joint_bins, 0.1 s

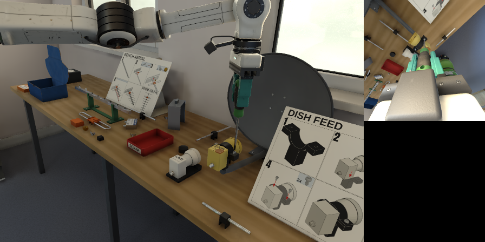R joints 29 84 56 33 -58 -103 -10, 797 -492 303, -1 0 -100, -71 -70 0, 33. Torso joints 391. Base. Camera 169 -772 526, 74 55 -39, 61 -79 2

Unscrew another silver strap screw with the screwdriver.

128 128 129 127 128 128 174 0 128 128 128 128
